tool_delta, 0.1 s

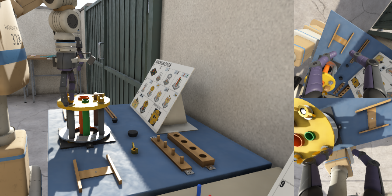R -242 191 723, 0 100 1, 6 1 -100, 51, tips 0 -36 146, 0 32 146. L -341 145 1122, 0 100 0, 59 0 81, 32, tips 0 25 146, 0 -24 147. Base. Camera 367, 1 24 97, 100 -3 0

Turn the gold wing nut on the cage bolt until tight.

R473495500499500500496t500505499i500500500 L500500500500500500501t500499500i500500500 B500500500
